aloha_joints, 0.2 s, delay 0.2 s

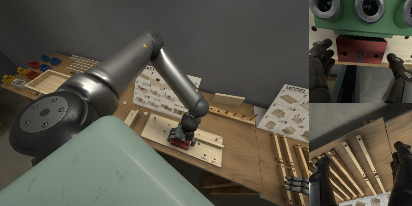R joints 101 59 -125 91 -65 5 31, 519 -433 121, 0 0 -100, 0 100 0, 126, tips 0 -75 145, 23 74 147, 0 74 147, -23 74 147. L joints 92 21 -124 115 -59 -12 -69, 390 96 64, 0 0 -100, 35 -94 0, 111, tips 0 66 145, 23 -64 147, 0 -63 147, -23 -64 147. Torso joints 855. Base. Head 42 53. Camera 112 48 733, 45 40 -80, 67 -75 0
[1.603, 0.370, -2.159, 2.014, -1.029, -0.208, -1.208, 0.88, 0.000, 0.066, 0.145, 0.023, -0.064, 0.147, 0.000, -0.063, 0.147, -0.023, -0.064, 0.147, 1.761, 1.029, -2.173, 1.581, -1.128, 0.091, 0.541, 1.00, 0.000, -0.075, 0.145, 0.023, 0.074, 0.147, 0.000, 0.074, 0.147, -0.023, 0.074, 0.147, 0.855, 0.000, 0.000, 0.000, 0.728, 0.918]

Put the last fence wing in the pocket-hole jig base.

[1.639, 0.381, -2.136, 2.048, -1.057, -0.179, -1.184, 0.89, 0.000, 0.066, 0.145, 0.023, -0.064, 0.147, 0.000, -0.064, 0.147, -0.023, -0.064, 0.147, 1.761, 1.029, -2.173, 1.581, -1.128, 0.091, 0.541, 1.00, 0.000, -0.075, 0.145, 0.023, 0.074, 0.147, 0.000, 0.074, 0.147, -0.023, 0.074, 0.147, 0.855, 0.000, 0.000, 0.000, 0.727, 0.918]
